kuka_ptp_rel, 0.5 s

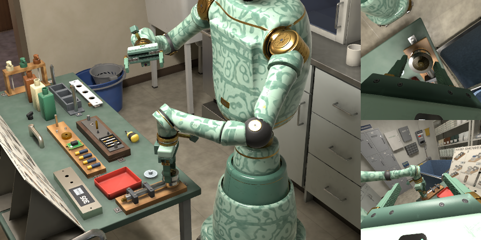R joints 23 45 -19 132 -103 43 -31, 425 -90 341, 40 91 -7, 90 -41 -12, 110. L joints 57 33 -64 94 97 -116 -128, 473 180 71, -1 1 -100, 63 78 0, 68. Torso joints 360. Base. Camera 1173 1668 1220, -39 -77 -50, -88 46 -3

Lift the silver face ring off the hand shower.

R: PTP_REL {A1 -0.06, A2 -0.01, A3 0.00, A4 -0.04, A5 0.06, A6 -0.02, A7 -0.11}
L: PTP_REL {A1 0.41, A2 0.17, A3 -0.51, A4 -0.17, A5 0.26, A6 0.65, A7 19.76}
L: GRIP(47.9)
